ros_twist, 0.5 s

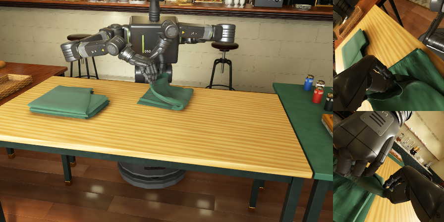R 550 -33 906, 11 32 -94, 30 89 34, 1, tips 16 36 125, 24 52 126, 3 52 126, -12 47 122, -28 49 109. L 433 4 906, 8 23 -97, 31 92 24, 0, tips 15 -38 125, 22 -49 125, 5 -49 125, -13 -47 122, -28 -49 109. Base. Camera 1815 -90 1339, -90 9 -42, 9 100 2

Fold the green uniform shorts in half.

right_twist: {linear: {x: -0.035, y: -0.098, z: -0.078}, angular: {x: 0.26, y: -0.09, z: -0.03}}
right_gripper: {position: 0.000}
right_thumb: {thumb_x: 0.000, thumb_y: 0.000, thumb_z: 0.000}
right_index: {index_x: 0.000, index_y: 0.000, index_z: 0.000}
right_middle: {middle_x: 0.001, middle_y: -0.003, middle_z: -0.001}
right_ring: {ring_x: 0.000, ring_y: 0.000, ring_z: 0.000}
right_little: {little_x: 0.000, little_y: 0.000, little_z: 0.000}
left_twist: {linear: {x: -0.032, y: -0.093, z: -0.077}, angular: {x: 0.20, y: -0.06, z: -0.03}}
left_gripper: {position: 0.000}
left_thumb: {thumb_x: 0.000, thumb_y: 0.000, thumb_z: 0.000}
left_index: {index_x: 0.000, index_y: 0.000, index_z: 0.000}
left_middle: {middle_x: 0.000, middle_y: 0.000, middle_z: 0.000}
left_ring: {ring_x: 0.000, ring_y: 0.000, ring_z: 0.000}
left_little: {little_x: 0.000, little_y: 0.000, little_z: 0.000}
cmd_vel: {linear: {x: 0.000, y: 0.000}, angular: {z: 0.000}}
